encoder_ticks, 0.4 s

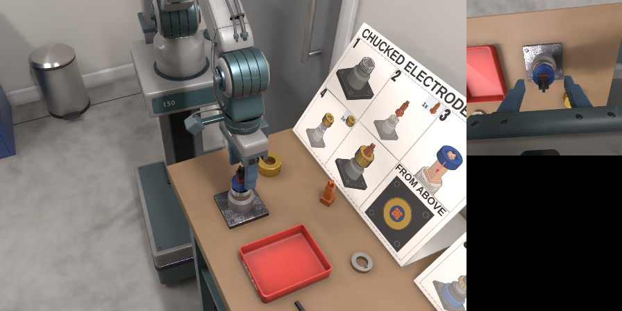R joints 3 30 5 92 -3 58 -93, 601 2 112, 0 0 -100, -100 -10 0, 62. Torso joints 529. Base. Camera 1122 -184 712, -67 22 -71, 31 95 -1
2085,2392,2102,3093,2018,2708,985,62,529,0,0,2048

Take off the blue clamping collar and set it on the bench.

2085,2396,2102,3099,2017,2696,986,62,529,0,0,2048
